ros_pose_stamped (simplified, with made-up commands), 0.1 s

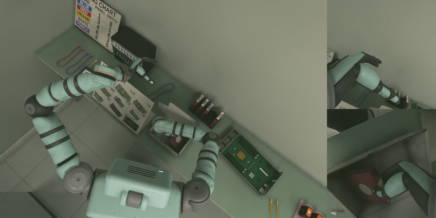R 374 -152 936, -7 -85 -52, 26 49 -83, 16, tips 13 26 104, 16 54 105, 3 55 104. L 455 18 1490, 4 -86 -50, -100 -7 3, 81, tips 13 10 103, 18 -89 104, 3 -89 105. Base. Camera 18 -14 2149, 40 -4 -92, 14 -98 10
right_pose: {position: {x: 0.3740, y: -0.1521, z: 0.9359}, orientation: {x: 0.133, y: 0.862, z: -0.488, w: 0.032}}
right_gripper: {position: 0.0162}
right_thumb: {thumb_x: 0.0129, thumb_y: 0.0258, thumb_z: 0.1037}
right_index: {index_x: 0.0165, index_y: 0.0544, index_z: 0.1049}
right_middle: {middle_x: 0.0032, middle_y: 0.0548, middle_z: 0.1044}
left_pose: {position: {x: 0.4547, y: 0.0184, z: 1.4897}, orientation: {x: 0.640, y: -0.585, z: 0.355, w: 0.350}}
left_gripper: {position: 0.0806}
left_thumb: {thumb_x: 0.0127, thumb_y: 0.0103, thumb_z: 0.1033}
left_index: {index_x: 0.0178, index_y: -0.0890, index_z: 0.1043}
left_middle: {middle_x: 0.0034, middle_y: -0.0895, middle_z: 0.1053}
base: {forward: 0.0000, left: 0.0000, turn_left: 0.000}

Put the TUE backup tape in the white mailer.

right_pose: {position: {x: 0.3740, y: -0.1517, z: 0.9265}, orientation: {x: 0.132, y: 0.862, z: -0.488, w: 0.034}}
right_gripper: {position: 0.0020}
right_thumb: {thumb_x: 0.0129, thumb_y: 0.0308, thumb_z: 0.1027}
right_index: {index_x: 0.0165, index_y: 0.0504, index_z: 0.1039}
right_middle: {middle_x: 0.0032, middle_y: 0.0538, middle_z: 0.1044}
left_pose: {position: {x: 0.4547, y: 0.0188, z: 1.4895}, orientation: {x: 0.640, y: -0.585, z: 0.355, w: 0.350}}
base: {forward: 0.0000, left: -0.0002, turn_left: 0.000}
